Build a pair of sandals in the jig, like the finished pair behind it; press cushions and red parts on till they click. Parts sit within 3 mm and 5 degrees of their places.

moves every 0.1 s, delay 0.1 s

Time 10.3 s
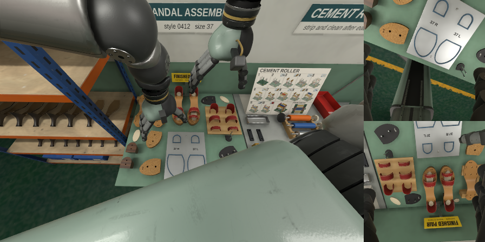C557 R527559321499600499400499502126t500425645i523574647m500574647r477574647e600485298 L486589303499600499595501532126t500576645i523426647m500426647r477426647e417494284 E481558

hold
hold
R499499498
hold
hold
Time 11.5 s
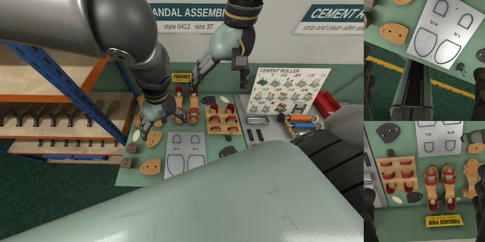C557 R528558321500600500400500502126t500425645i523574647m500574647r477574647e600484298 L486589303499600499595501532126t500576645i523426647m500426647r477426647e417495284 E481558

R506513520t500506500i500494500m500494500r500494500 L494513494500492500500t500493500i500507500m500507500r500507500
R510520532t500509500i500491500m500491500r500491500 L491518494500488500500t500490500i500510500m500510500r500510500
R512524540t500510500i500490500m500490500r500490500e497510516 L490521494500486500500t500489500i500510500m500510500r500510500
R513527544t500510500i500489500m500489500r500489500 L489525492500485500500t500490500i500505500m500505500r500505500
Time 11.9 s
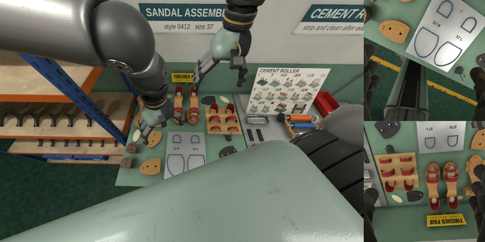C557 R530563330499600500400499502119t500430645i523568647m500568647r477568647e600487302 L484594302499600499591501542119t500569645i523433647m500433647r477433647e415498286 E481558

R514527544501501499500t500508500i500489500m500489500r500489500 L488527490500483500500i500504500m500504500r500504500
R514527543t500506499i500489499m500489499r500489499 L487529489501482500500t500501500i500504500m500504500r500504500
R514527543t500506499i500489499m500489499r500489499 L487530489501481500500t500501500
R514528544t500506500i500489500m500489500r500489500e490511519 L487530489500481500500t500500499
